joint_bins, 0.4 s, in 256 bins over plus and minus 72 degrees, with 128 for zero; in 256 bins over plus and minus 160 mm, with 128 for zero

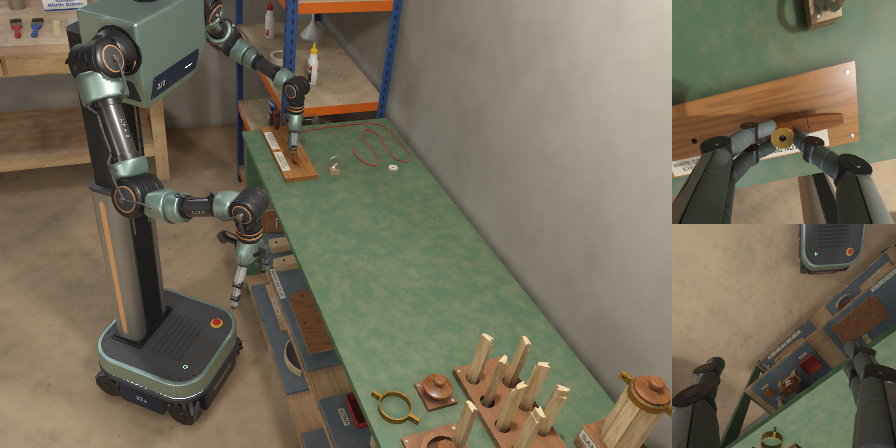R joints 25 20 86 19 -111 -92, 530 -364 189, 0 0 -100, 0 100 0, 126, tips 0 -75 146, 12 74 147, -12 74 147. L joints -25 49 108 45 -77 127, 312 429 74, 0 0 -100, 40 -92 0, 16, tips 0 17 145, 12 -16 146, -12 -16 146. Torso joints 931. Base. Camera 1008 -1326 1246, -22 75 -62, 93 34 9

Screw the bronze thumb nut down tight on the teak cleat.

128 128 128 128 128 128 255 128 128 128 128 128 128 128 128 128 127 129 128 128 129 42 2 128 125 126 128 131 127 128 131 127 128 128 128 128
